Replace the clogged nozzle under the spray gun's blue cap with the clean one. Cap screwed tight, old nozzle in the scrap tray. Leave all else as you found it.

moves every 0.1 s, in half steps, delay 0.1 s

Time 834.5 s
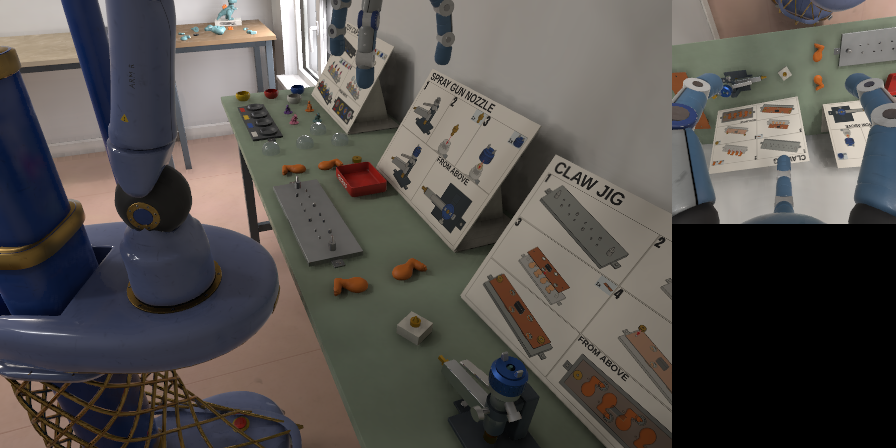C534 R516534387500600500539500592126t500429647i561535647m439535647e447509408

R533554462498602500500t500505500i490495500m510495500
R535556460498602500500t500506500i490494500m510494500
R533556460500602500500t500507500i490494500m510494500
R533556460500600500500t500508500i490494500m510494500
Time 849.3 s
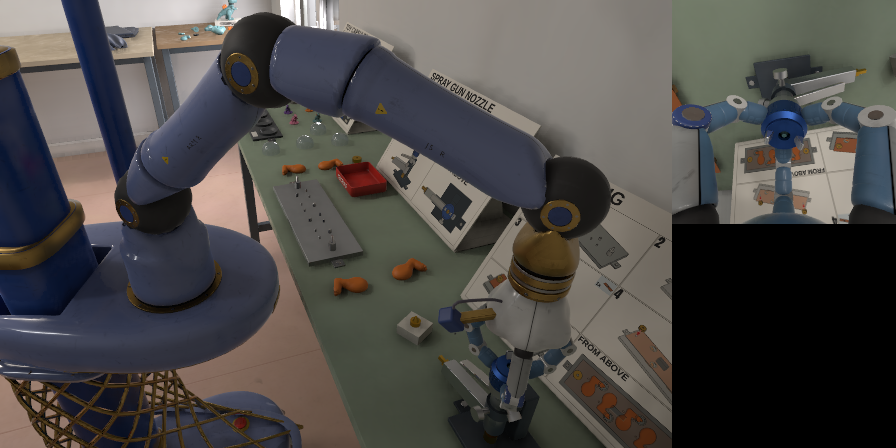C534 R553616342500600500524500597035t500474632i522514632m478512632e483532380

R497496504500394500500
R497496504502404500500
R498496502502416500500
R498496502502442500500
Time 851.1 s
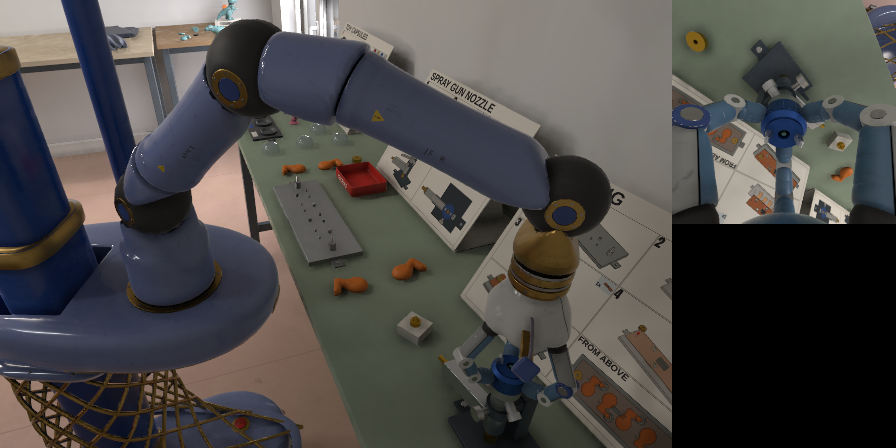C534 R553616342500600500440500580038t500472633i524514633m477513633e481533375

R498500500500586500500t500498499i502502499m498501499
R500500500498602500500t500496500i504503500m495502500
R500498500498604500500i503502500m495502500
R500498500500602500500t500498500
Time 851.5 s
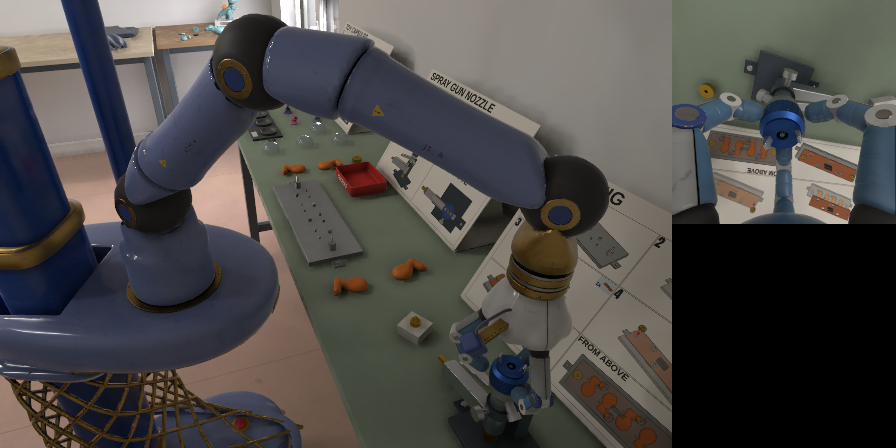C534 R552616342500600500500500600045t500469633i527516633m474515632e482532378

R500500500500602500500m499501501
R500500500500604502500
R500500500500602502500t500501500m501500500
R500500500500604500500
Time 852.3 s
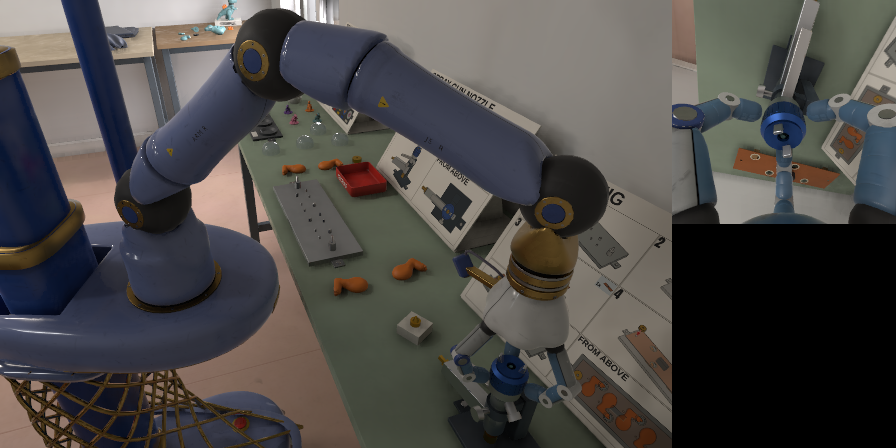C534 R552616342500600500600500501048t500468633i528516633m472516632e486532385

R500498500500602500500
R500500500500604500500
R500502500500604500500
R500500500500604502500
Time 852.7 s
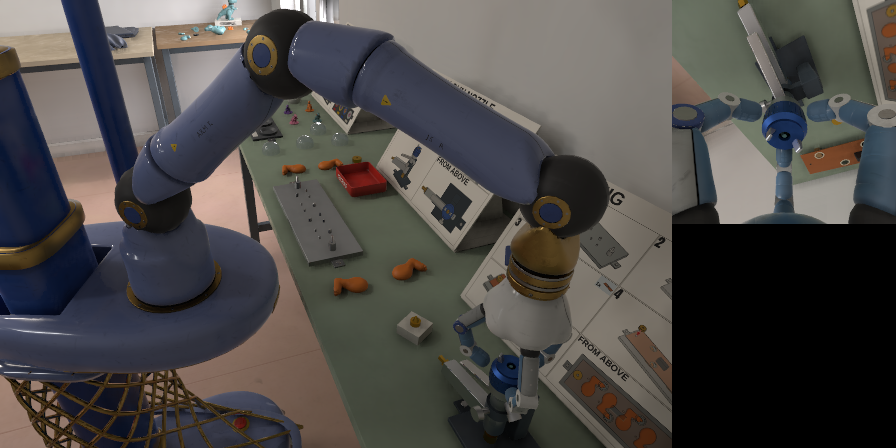C534 R552616342500600500572500430048t500468633i528516633m472516632e488533389

R500500500500602502500
R500500500498602500500
R498500500498604500500
R498500500500602500500e514510521
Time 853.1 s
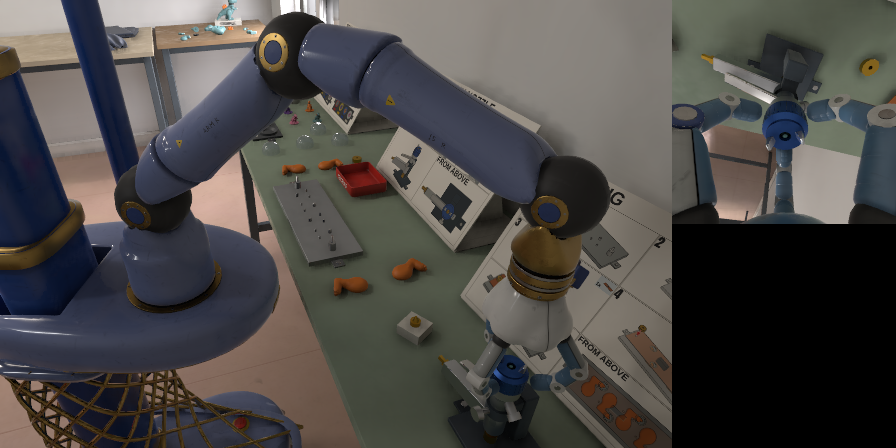C534 R552616342500600500501500400048t500468633i528516633m472516632e491534393

R500500500500602500500
R502500500500602500500
R500500500500602500500
R500500500500602502500
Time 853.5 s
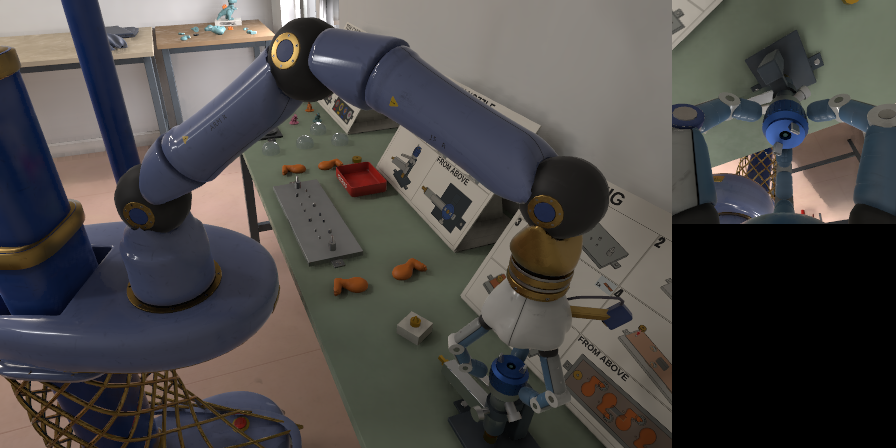C534 R552616342500600500430500428048t500469633i528516633m472516632e494536397

R500498500500604502500
R500500500498602500500
R500500500498600500500
R500500500500592500500
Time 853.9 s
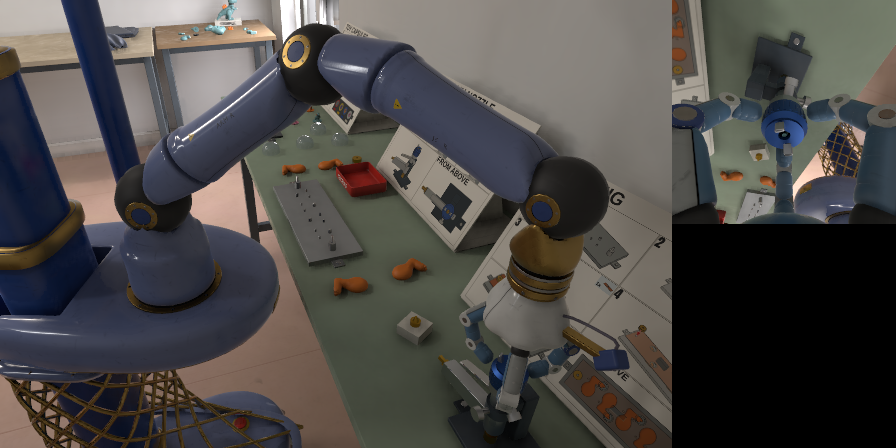C534 R552616342500600500400500498048t500469633i528516633m472516632e496539400

R500500500500574502500
R500500500500542502500
R500500500500514500500
hold
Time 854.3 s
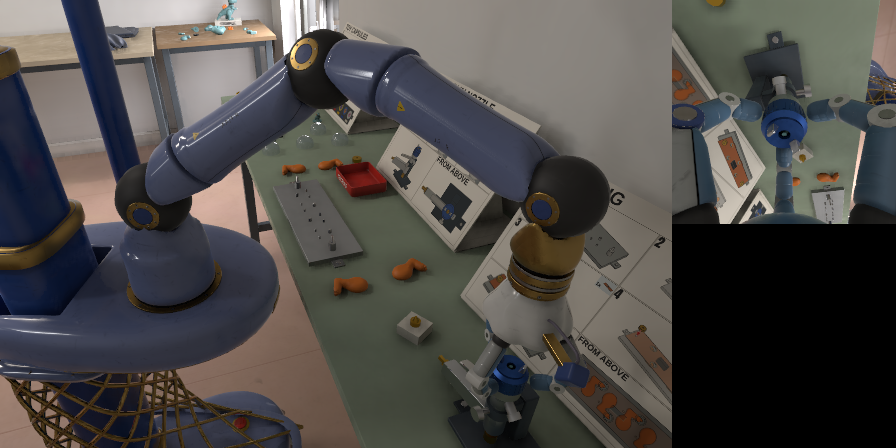C534 R553616342500600500409500542048t500469633i528516633m472516632e498541402

hold
Rt500502500i498498500m502498500
Rt500504500i496497500m504497500
Ri496497500
R500500500500498500500i496498500m504498500
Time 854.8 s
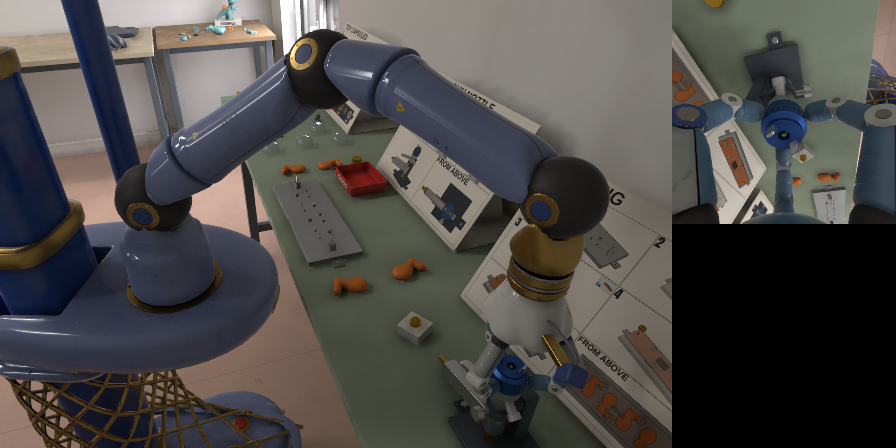C534 R552616342500600500409500542042t500471633i525514633m475514632e498541402

R500500500500496500500t500503500i496498500m504498500
R500500500500488500500t500501500i500500499m504498500
R500500500500464500500t500507497i491494495m509495495
R500500502500436500500t500514492i482489487m518490487
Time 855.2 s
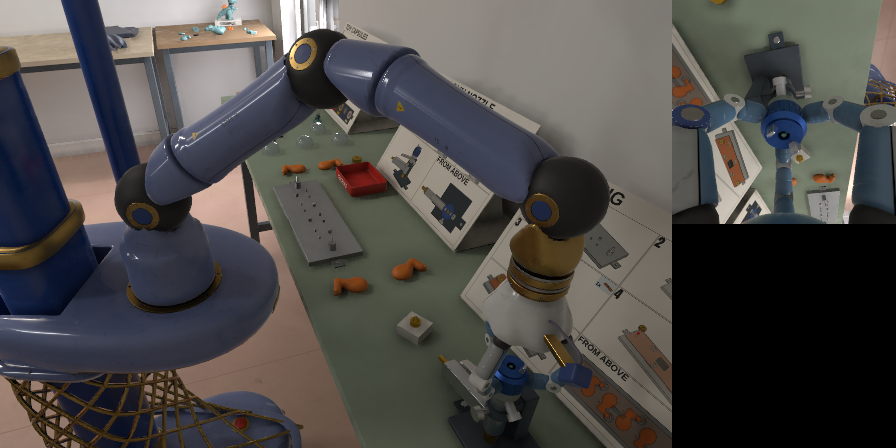C534 R552616342500600500406500534038t500473633i524514633m477513633e498541402

R500498500500412500500t500515491i480488486m519490486
R500498500500398498500i481488487e490488488
R500496500500394498500t500516491i479487485m520489486
R500496500500394500500t500518490i477486483m522487484
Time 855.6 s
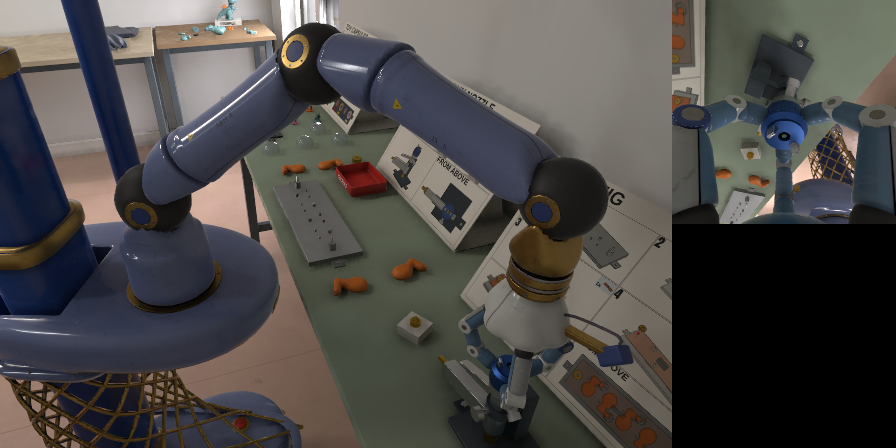C534 R552617342500600500405500468035t500474632i522513632m479512631e496538400

R500496500500394500500t500519489i476485482m523487482
R500496502500394500500
R500496500502394500500m523486482
R500496500502396500500
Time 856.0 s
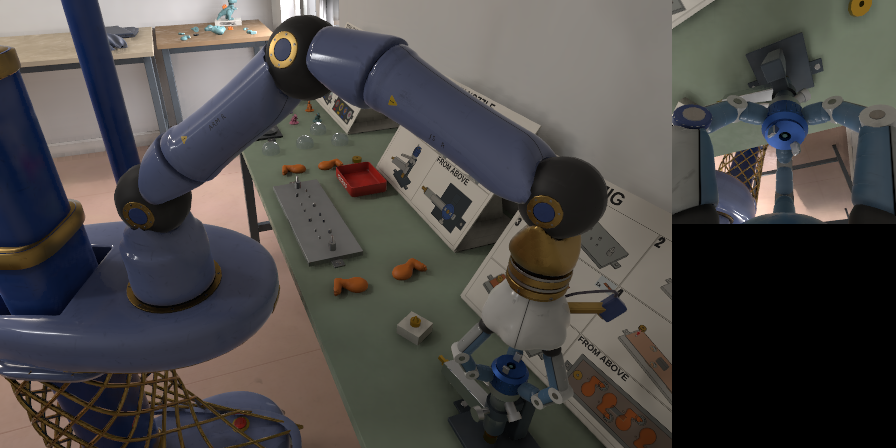C534 R552616342500600500458500409035t500475632i523514632m479513632e493536396

R500496502500394500500
R500496502500394500500
R500496502500394500500
R500496502500394500500
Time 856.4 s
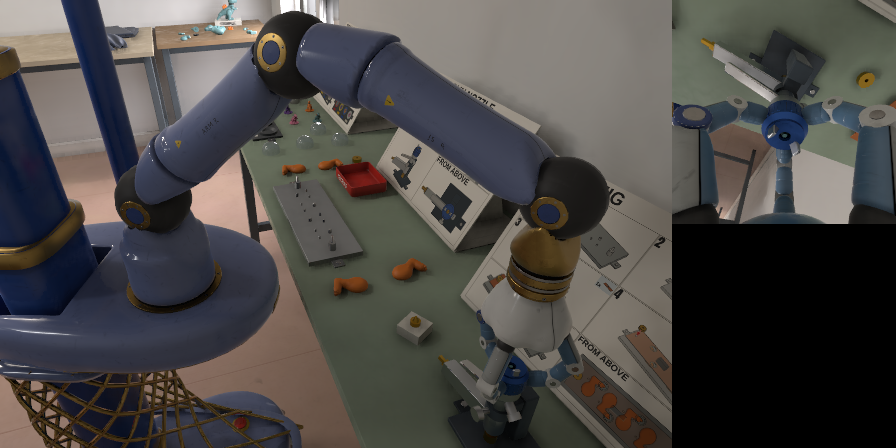C534 R552616342500600500535500406035t500475632i522514632m479513632e490534392

R500496502502392500500
R500496502502394500500
R499496504500394500500
R499496504500392500500
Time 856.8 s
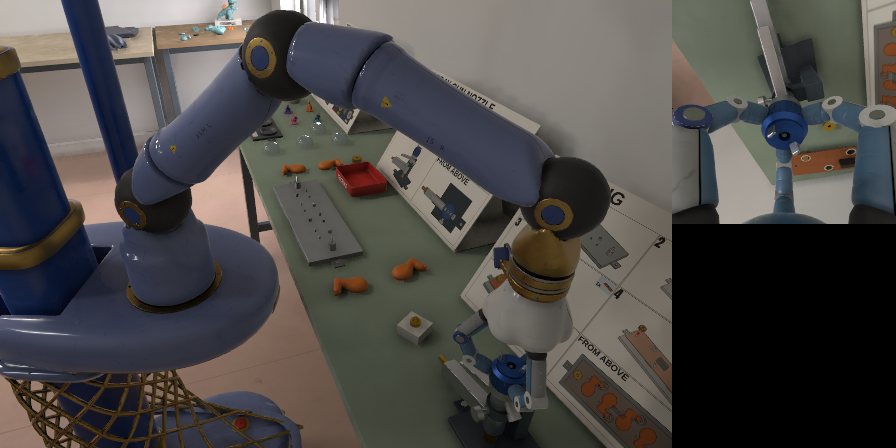C534 R552616342500600500592500461035t500475632i522514632m478513632e488533388

R499496504502394500500
R499496504502396500500
R499496504502394500500
R499496504502394500500
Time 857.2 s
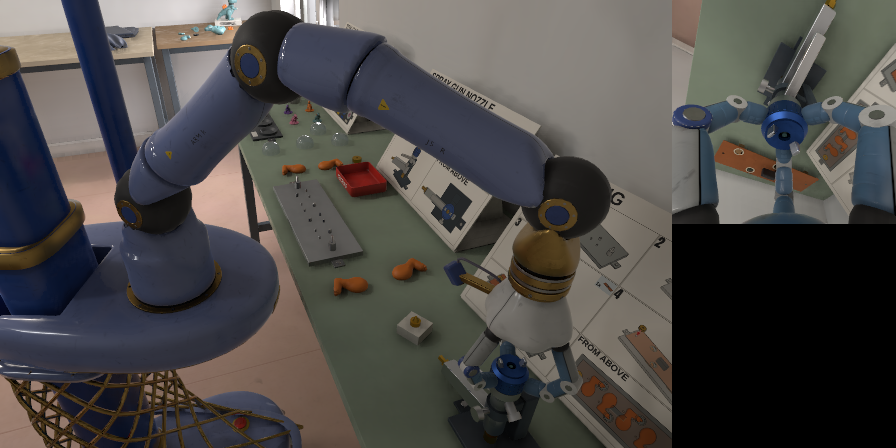C534 R553616342500600500592501540035t500475633i522514632m478512632e485532384

R497496504502394498500e492496490
R497496504500394498500
R497496504500394500500
R497496504502394500500
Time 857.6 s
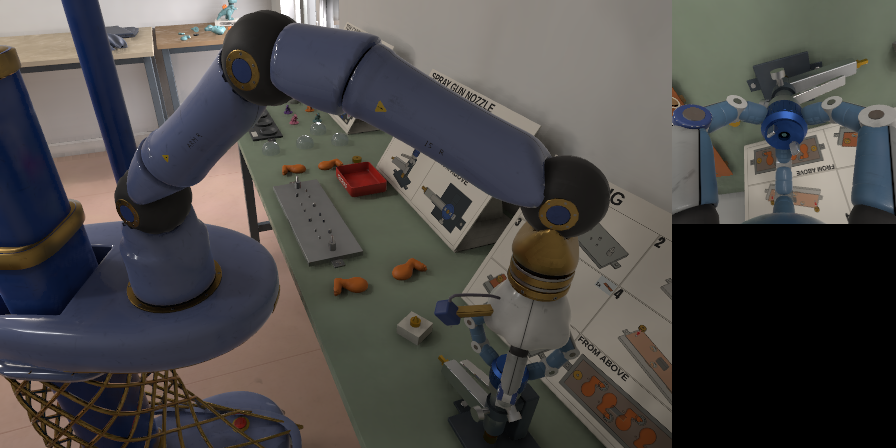C534 R553616342500600499534501594035t500474633i522513632m478512632e484532381

R497496504502396500500
R497496504502398500500
R497496504502406500500
R498496502502422500500
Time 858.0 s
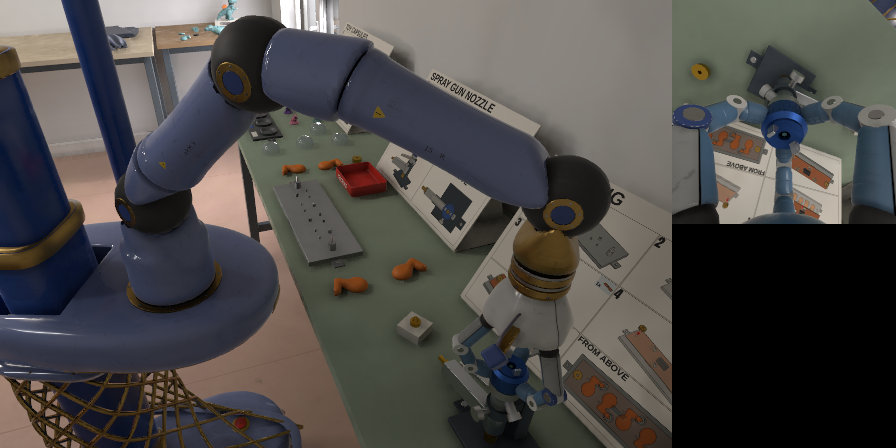C534 R553616342500600500459500591035t500474633i522513632m479512632e482532377

R498496502500454500500
hold
hold
R498496502502502500500t500515491i481488487m519490487
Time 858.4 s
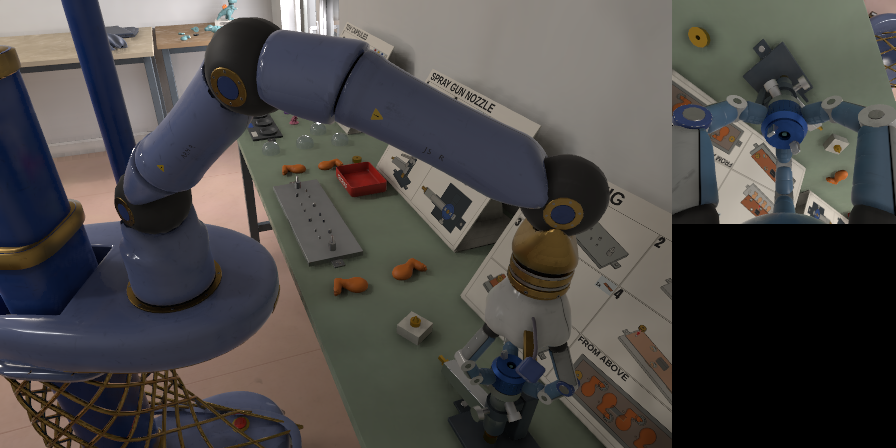C534 R553616342500600499434501575035t500474633i522513632m479512632e480532375

R498496502502506500500t500505497i493495496m507496496
R498496502500510500500t500499500i500500501m500500501
R498496502500520500500t500499500i501501500m499500500
R498498502500554502500t500499500m498501500
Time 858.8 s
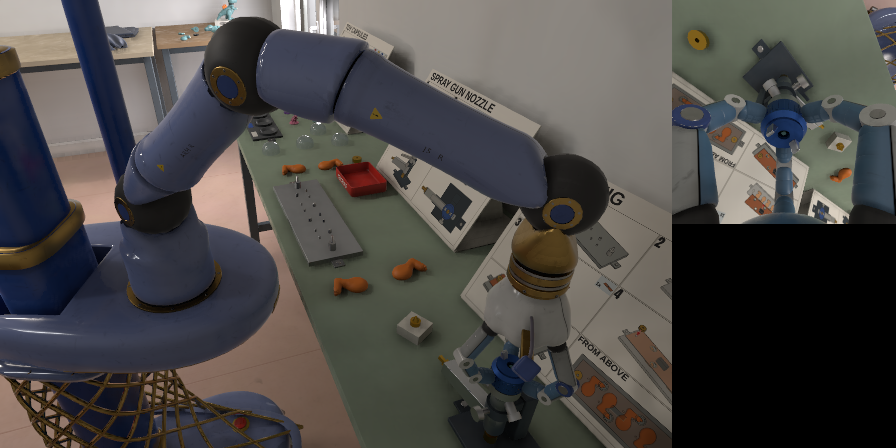C534 R553616342500600500439501579038t500472633i524513633m478513633e480532375

R498500500500586502500t500499499i501502499m498501499
R500500500500600500500t500496499i504503499m496502499
R500500500500604500500m495502500
R500500500500602500500i502501500
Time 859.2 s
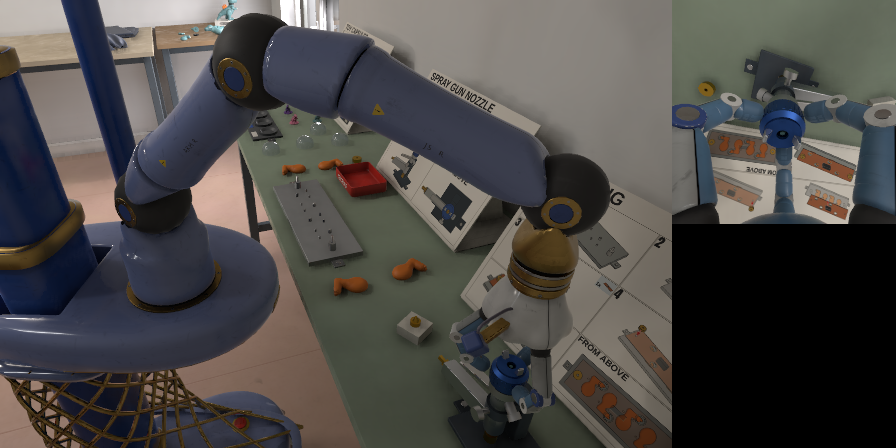C534 R552616342500600500498500600044t500469633i526515632m475515632e482532378

R500500500500604500500m499501500
R500498500498604500500
R500500500500602502500t500501500
R500500500500602502500
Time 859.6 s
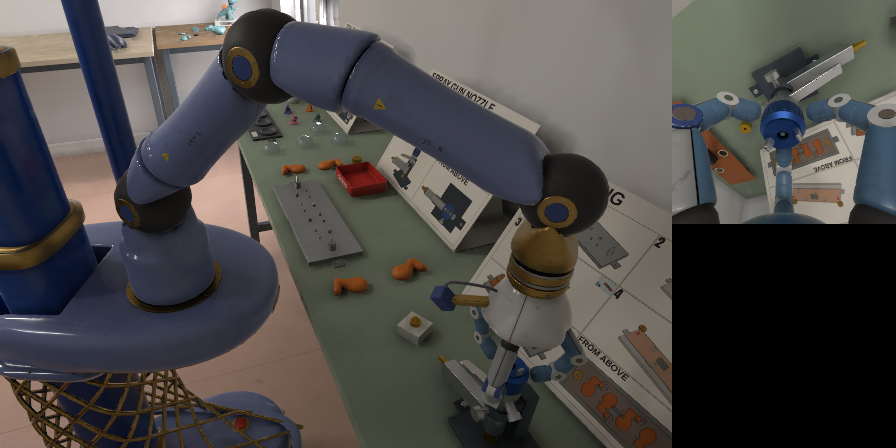C534 R553616342500600500569500572048t500468632i527516632m472516632e484532381

R500500500500604500500
R500500500500602500500
R500500500500602500500
R500500500498602500500
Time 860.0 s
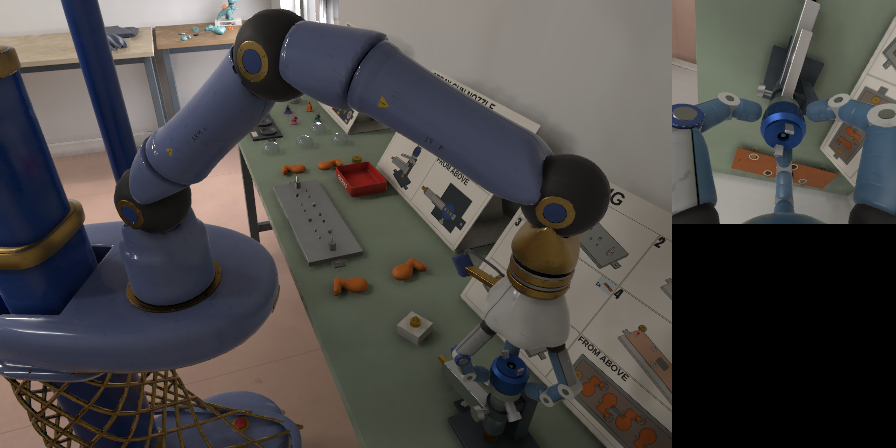C534 R552616342500600500600500502047t500468632i527516632m473516632e486532385

R498498500498602502500
R500500500500604500500
R500500500500604500500
R498500500500604500500
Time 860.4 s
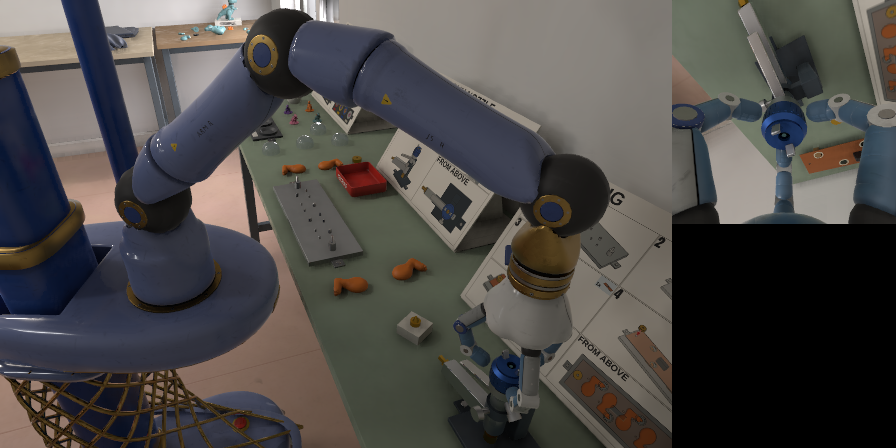C534 R553616342500600500572500431047t500468632i527516632m473516632e488533389

R500500500500602500500
R500500500500602500500
R500500500500602500500
R500500500500604502500e515512524
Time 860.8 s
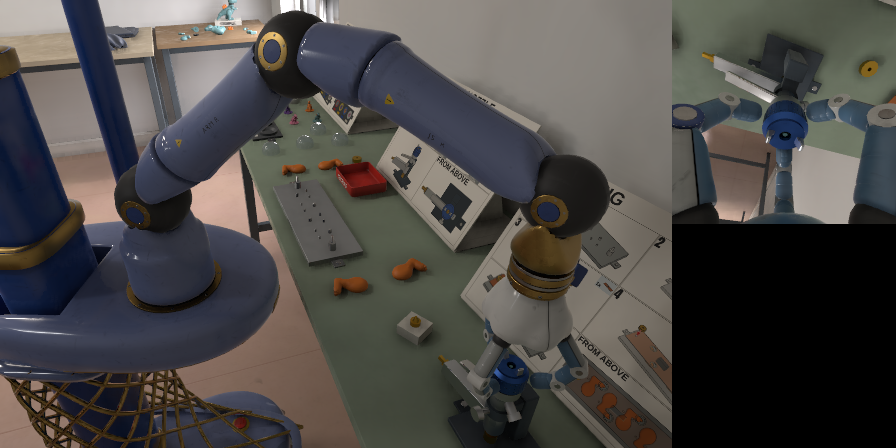C534 R552616342500600500503500400047t500468632i527516632m473516632e491534392

R500500500500604502500
R500500500498602500500
R500500500498602500500
R500500500500602500500
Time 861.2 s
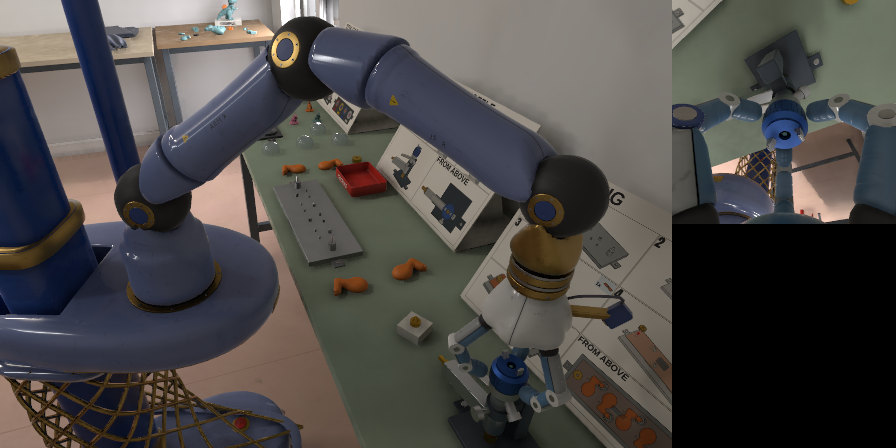C534 R552616342500600500430500428047t500469632i527516632m473516632e494536397

R500500500500602500500
R498500500500602502500
R500500500500600502500
R502500500500590500500
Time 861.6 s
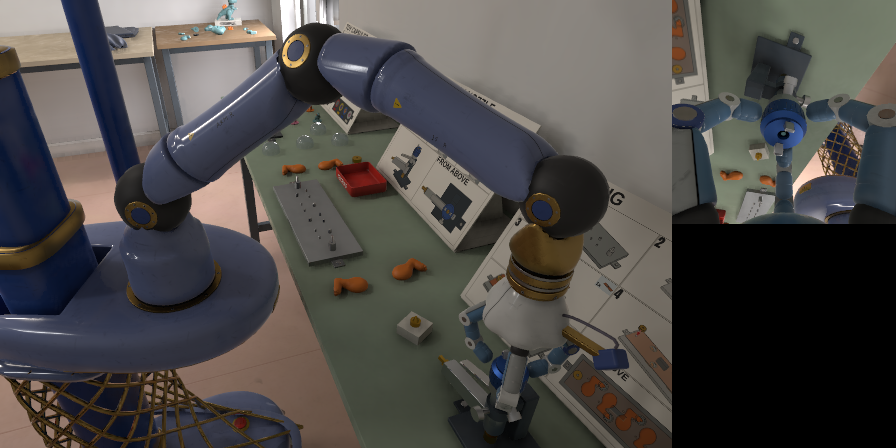C534 R552616342500600500400500497047t500469632i527516632m473516632e496539400

R500500500500574500500
R500498500500544500500
hold
hold
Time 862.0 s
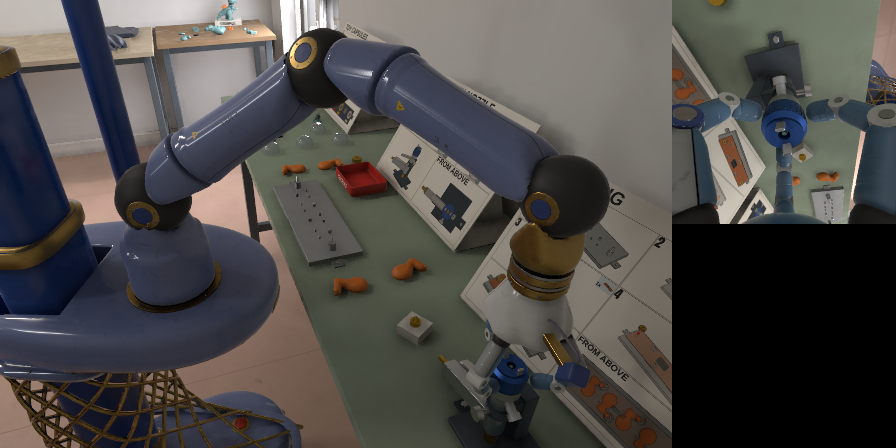C534 R553616342500600500409500542047t500469632i527516632m473516632e498540402

R498500500
hold
R500500500t500502500i498499500m502498500
Rt500504500i496498500m504497500
Ri496498500
Ri496498500m504498500
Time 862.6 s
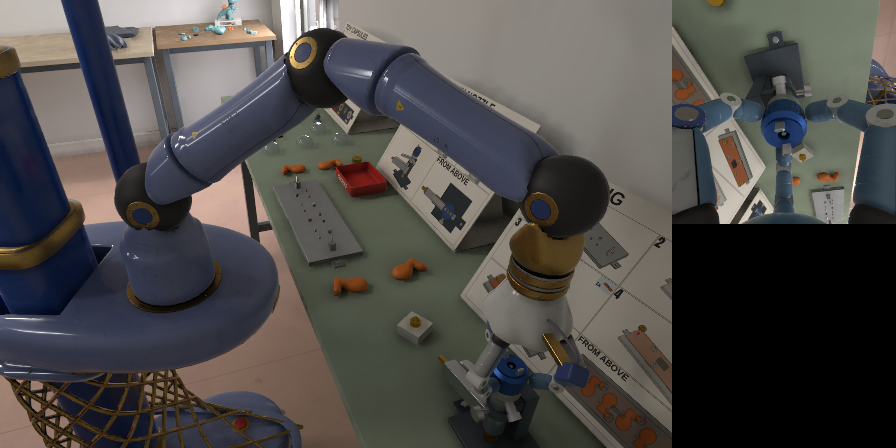C534 R553616342500600500409500541043t500470632i526515632m474515632e498540402

R500500500500498500500i496497500m504498500
R500500500500496500500i501500500m504498500
R500500500500488500500t500508497i491494495m509495495
R500500500500464500500t500515493i482489488m517490488
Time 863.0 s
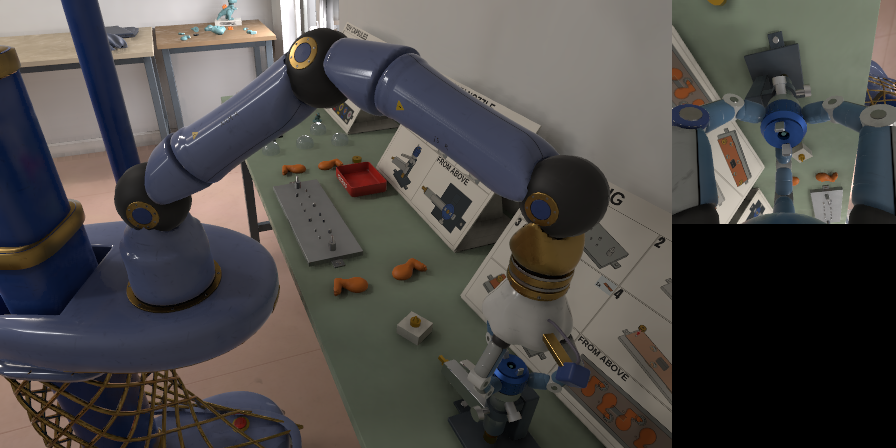C534 R552616342500600500408500540038t500472633i524514633m477513633e498540402

R500500500500436500500t500515493i481489488m517490488
R498498500500414500500
R498498500500400500500t500515491i480488486m519489486e490490490
R500498500500394500500t500517490i478486484m521488484
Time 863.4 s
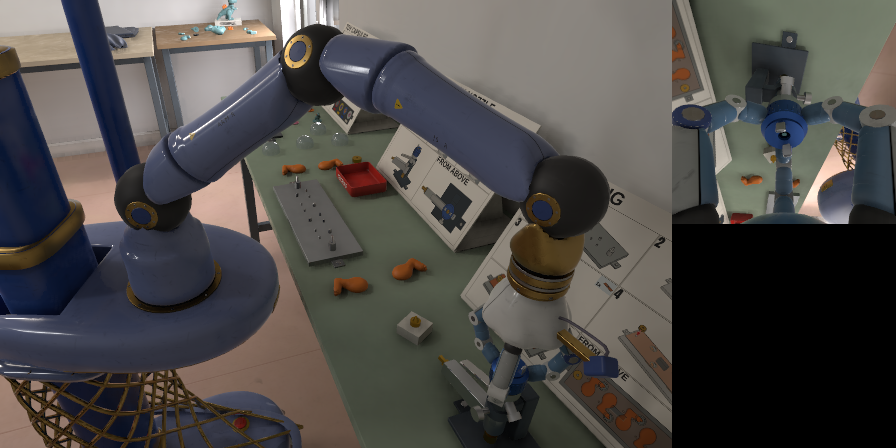C534 R552616342500600500400500497035t500474632i522514632m478512632e496539400

R500498500500392500500t500519489i476485481m524487482
R500498500500394500500
R500498500500396500500m523486482
R500498500502394500500
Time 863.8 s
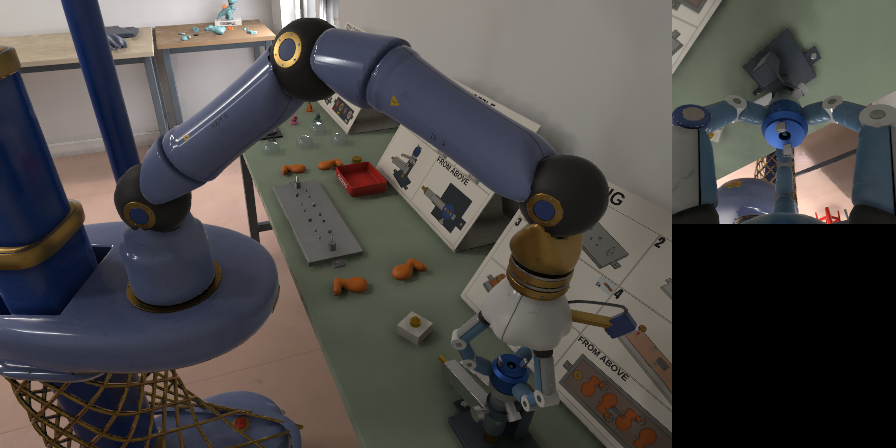C534 R552616342500600500433500426035t500474632i523514632m479513632e494536397

R500498500502394500500
R500498502500394500500
R502498502500396500500
R502498502500394500500
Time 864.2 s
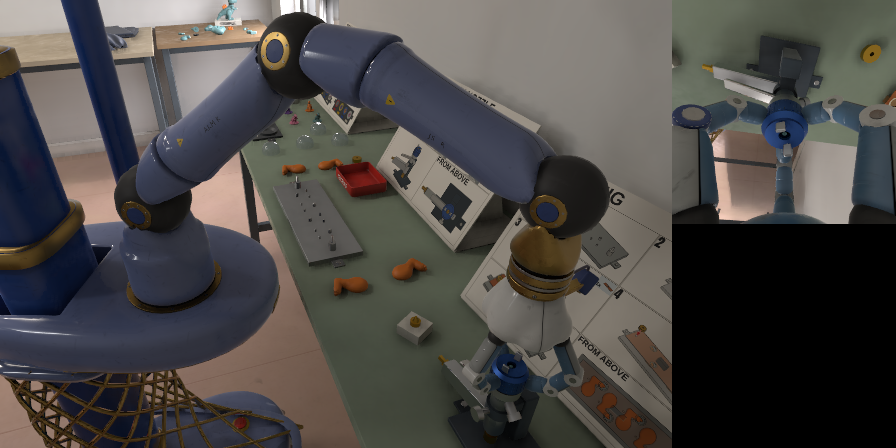C534 R552616342500600500507500400035t500474632i523514632m479513632e491534393

R500498502502394500500
R500498502502394500500
R499498504500394500500
R499498504500394498500
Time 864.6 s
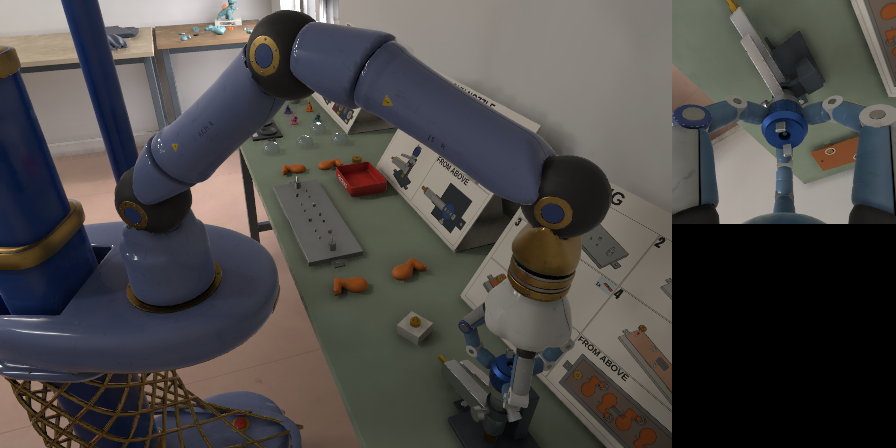C534 R552616342500600500577500436035t500474632i523514632m479513632e488533389

R499498504502394500500
R499498504502394500500
R499498504502394500500
R499498504502394500500
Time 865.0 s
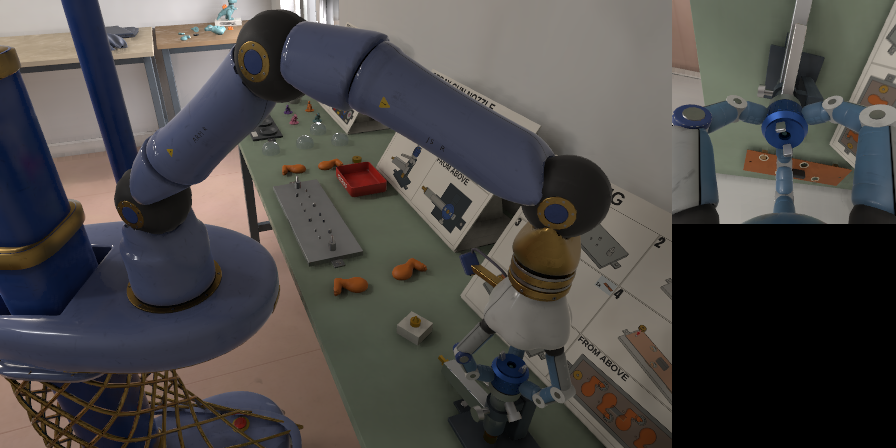C534 R553616342500600500599500511035t500474632i523514632m479513632e486532385

R499498506500394500500e492498490
R497498505500396500500
R497498504502394500500
R497498504502394500500
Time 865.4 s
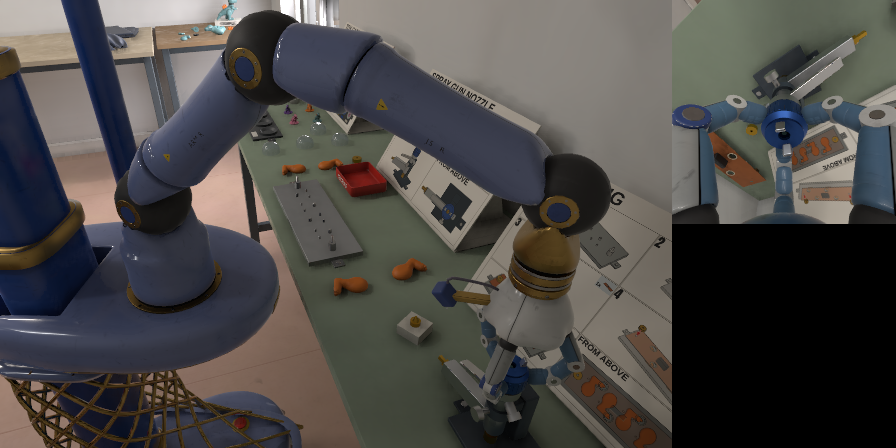C534 R553616342500600499562501579035t500474632i522514632m479513632e484532382

R497496504502394500500
R497496504502394500500
R495496503502398500500
R495496503502408500500
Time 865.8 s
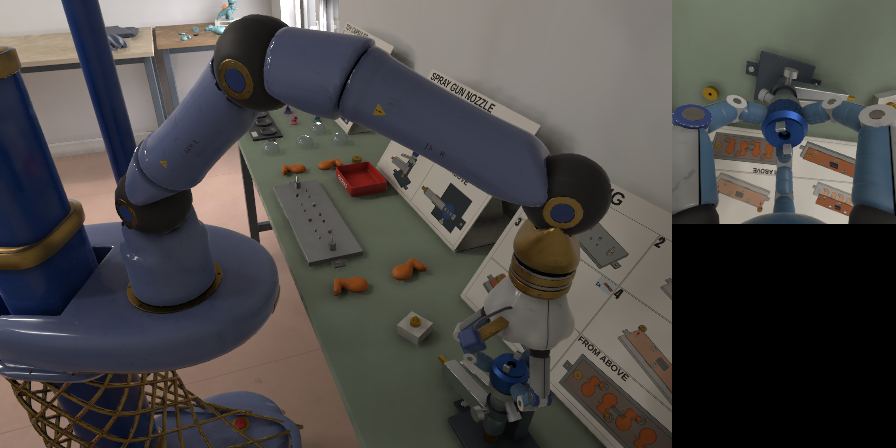C534 R553616342500600499485501599035t500474632i523513632m479513632e482532377

R496496501502424500500
R498498502502456500500
hold
R498498502500498502500
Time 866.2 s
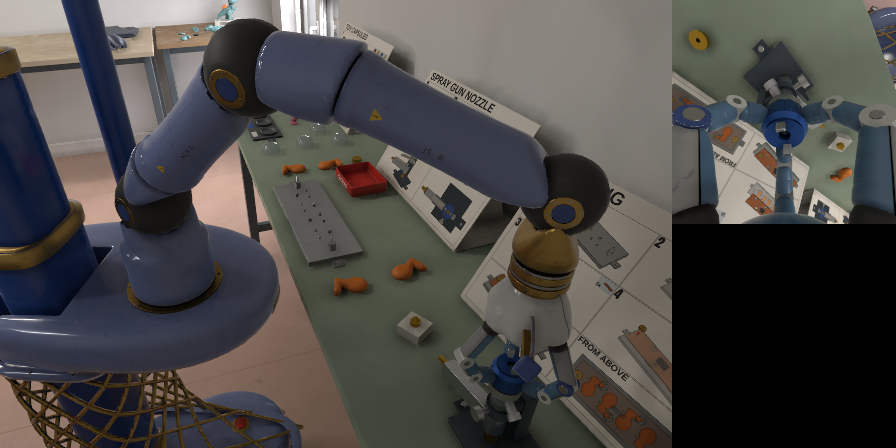C534 R553616342501600500436501577035t500474632i523513632m479513632e480533374

hold
hold
R496496501502502500500t500514491i480489486m518489487
R496498501502506500500t500505498i492496497m507496497
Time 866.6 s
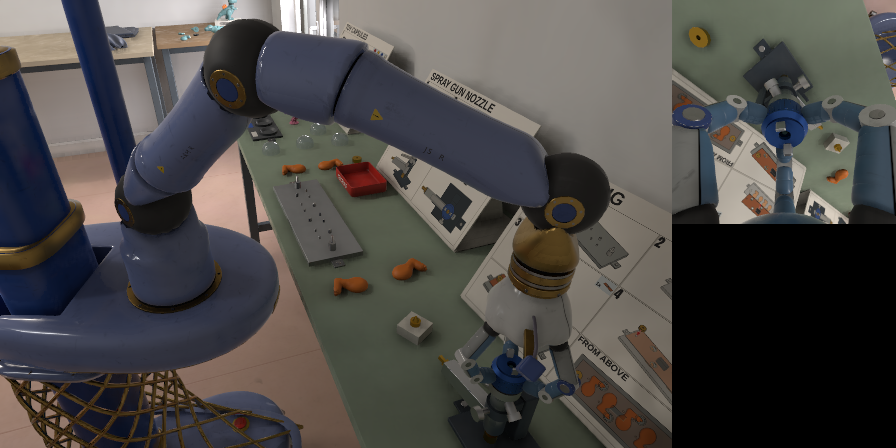C534 R553616342500600499435501576035t500474632i523513632m479513632e480533374

R496498501500510502500t500499500i500500501m500500501
R498498502500520502500t500499500i501501500m499501500
R498498500500554500500t500499499i502501499m499501499
R498500500500588500500t500499499i502502499m498501499
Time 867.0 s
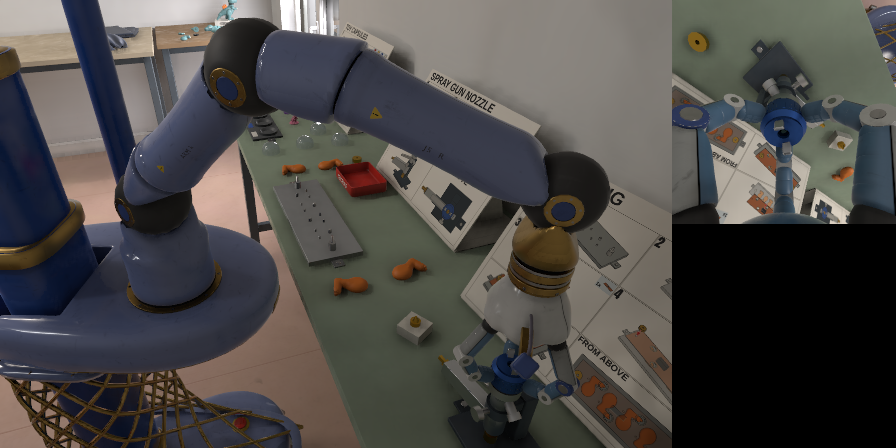C534 R553615342500600499441500581038t500472633i524513633m478513633e480533375

R500500500500602500500t500496500i503502500m496502499
R500500500500604500500m495502500
R500500500500604500500t500498500
R500500500500602500500m498500501
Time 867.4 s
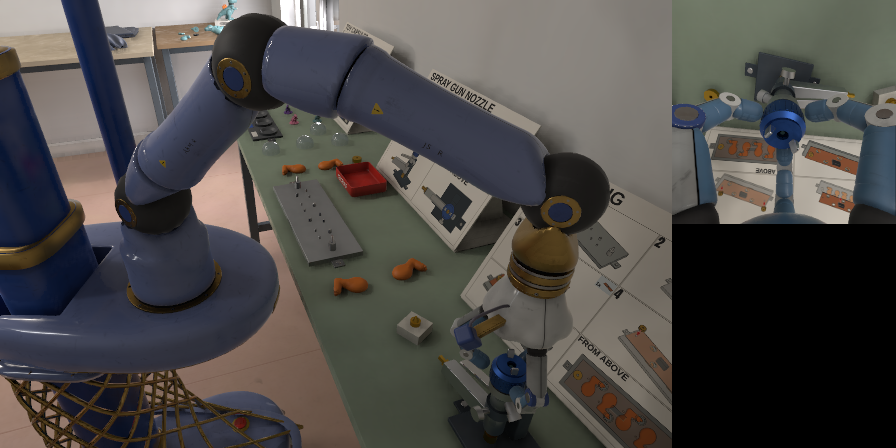C534 R552615342500600500509500600046t500468633i527515633m474516632e482532378

R500500500500602500500
R500500500500602502500
R500500500500604502500
R500500500500604500500
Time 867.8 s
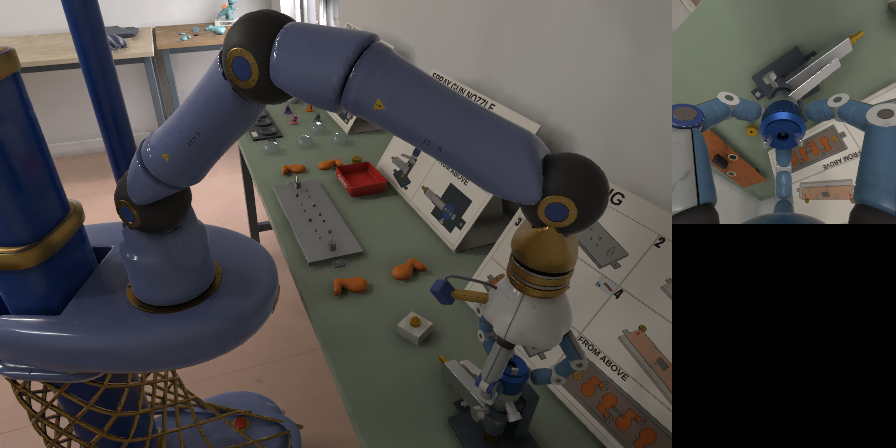C534 R552615342500600500577500564048t500468632i527516633m472516633e484532382

R500498500500604500500
R500498500500602500500
R500500500498604500500e513502525
R500500500500604502500
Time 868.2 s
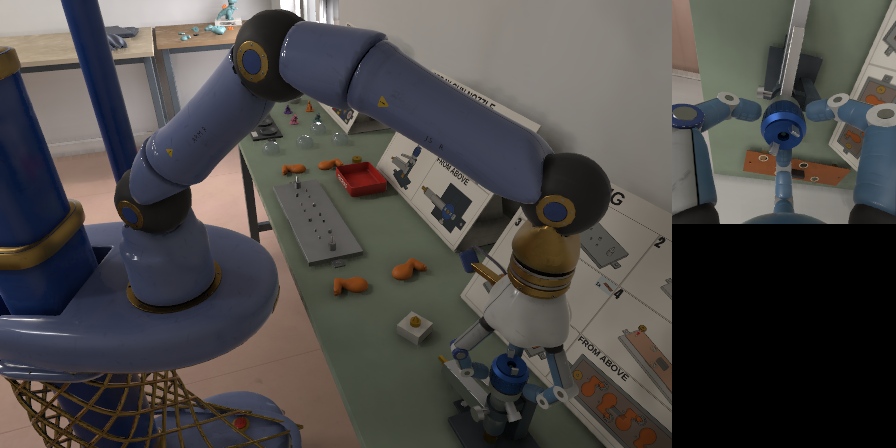C534 R553615342500600500600500491048t500468632i527516633m472516633e486532386

R500500502500604500500
R498500500500604500500
R498500500500602500500
R500500500500602502500
